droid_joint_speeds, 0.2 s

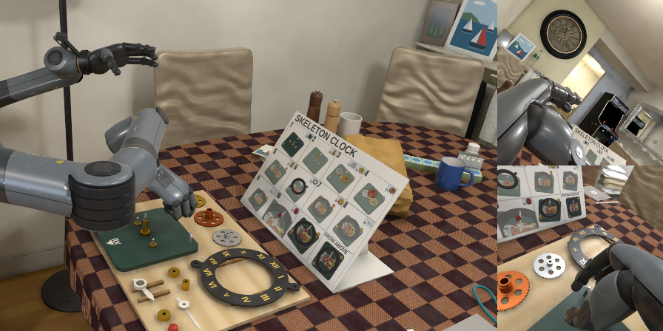R joints 66 75 -63 117 -127 93 -48, 540 -226 94, 30 17 -94, 35 -93 -6, 11, tips 17 27 124, 25 66 125, 6 44 75, -13 40 66. L joints 23 53 -11 109 -77 18 -143, 581 99 358, 21 -98 -3, -94 -19 -30, 96, tips 17 13 122, 29 -106 123, 6 -107 125, -18 -107 121. Torso joints 527. Base. Camera -12 -1092 736, 59 68 -44, 79 -61 11

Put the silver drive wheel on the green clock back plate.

[-0.02, 0.00, -0.04, -0.11, -0.02, -0.13, -0.22, 0.88, 0.000, 0.000, 0.000, 0.000, 0.000, 0.000, 0.000, 0.000, 0.000, 0.000, 0.000, 0.000, 0.00, 0.01, 0.00, 0.01, 0.00, 0.00, 0.01, 0.00, 0.000, 0.000, 0.000, 0.000, 0.000, 0.000, 0.000, 0.000, 0.000, 0.000, 0.000, 0.000, 0.000, 0.000, 0.000, 0.00]
